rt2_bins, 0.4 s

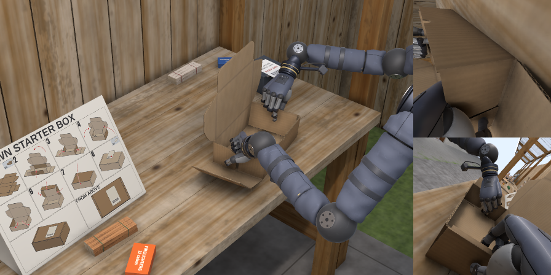R 577 -13 56, -3 31 -95, -9 95 31, 10, tips 15 26 124, 17 57 124, 6 46 67, -10 41 64, -22 39 58. L 589 231 25, 73 23 -64, -14 97 18, 0, tips 18 -35 107, 20 -49 107, 6 -46 63, -10 -43 56, -22 -42 51. Base. Camera -267 1485 1180, 49 -65 -58, -80 -60 1

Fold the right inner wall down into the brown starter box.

0 128 129 128 126 129 128 255 129 142 121 130 116 121 128 130 125 128 129 125 128 129 126 128 128 128 128 128 128 254 128 128 128 128 128 128 128 128 128 128 128 128 128 128 128 128 128 128
